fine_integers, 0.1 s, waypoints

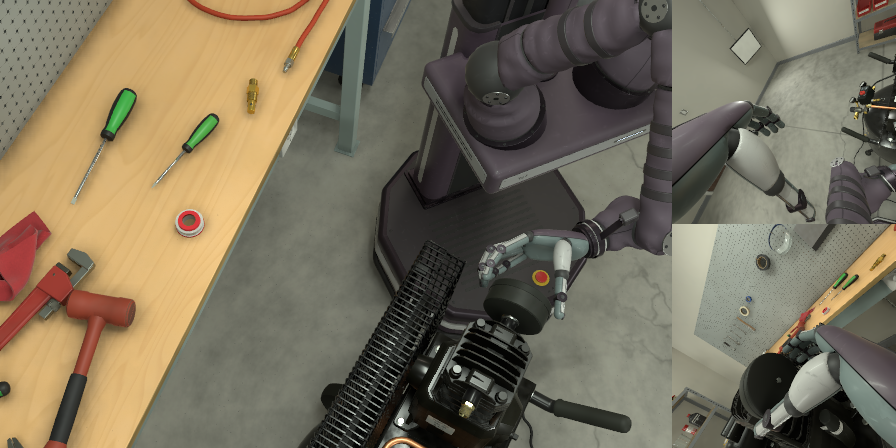R 470 -376 191, 60 -80 0, -80 -60 0, 110, tips 15 -19 140, 21 107 141, 4 106 141, -13 105 136, -28 107 120. L 480 -94 471, 0 0 -100, -100 0 0, 114, tips 15 24 137, 21 -109 141, 4 -109 141, -13 -110 136, -28 -111 118. Camera 787 -885 1345, -42 22 -88, 41 91 3
47019,-37630,19134,16664,-8335,16651,11026,1516,-1872,13951,2115,10673,14074,388,10635,14070,-1281,10480,13630,-2760,10735,12012,48037,-9397,47060,22213,-22214,-26,11420,1504,2437,13742,2105,-10923,14063,400,-10931,14050,-1255,-10998,13595,-2806,-11108,11815

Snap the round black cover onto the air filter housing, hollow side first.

46853,-37157,19152,16657,-8382,16602,11413,1535,-2237,13805,2099,10658,14067,393,10787,14072,-1288,10683,13605,-2727,10950,11884,48072,-9431,47046,22217,-22217,-16,11420,1504,2437,13741,2105,-10923,14063,400,-10931,14050,-1255,-10998,13595,-2806,-11108,11815
